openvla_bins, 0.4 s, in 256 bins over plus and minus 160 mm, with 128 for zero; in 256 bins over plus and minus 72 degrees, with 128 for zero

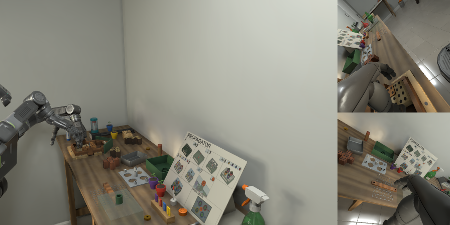R -464 132 1310, 1 97 25, 98 -6 18, 96, tips 15 -12 123, 21 106 124, 4 106 125, -13 107 122, -28 104 102. L -566 196 1820, 4 96 26, -47 -21 86, 69, tips 15 -5 124, 24 -89 125, 6 -89 125, -10 -41 63, -21 -39 58. Base. Camera 713, -1 -97 -25

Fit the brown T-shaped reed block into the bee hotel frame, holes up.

128 128 128 128 128 128 255 128 128 128 128 128 128 128 128 128 128 128 128 128 128 128 128 100 121 128 128 128 185 128 128 128 128 128 128 128 128 128 128 128 130 128 128 130 128 128 128
